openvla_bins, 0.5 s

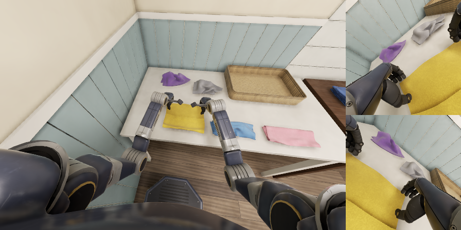R 195 -40 782, -3 48 88, 8 -87 48, 45, tips 15 16 124, 21 77 125, 4 77 125, -13 78 122, -28 79 109. L -17 -73 804, 6 49 87, -21 86 -47, 45, tips 15 -17 125, 21 -77 125, 4 -77 125, -13 -78 122, -28 -79 109. Base. Head 8 55. Camera 661, 0 -57 -82

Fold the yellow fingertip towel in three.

130 113 135 110 129 130 120 128 128 128 128 128 128 128 128 128 128 128 128 128 128 128 126 116 133 111 125 130 120 128 128 128 128 128 128 128 128 128 128 128 128 128 128 128 128 128 128 128 128
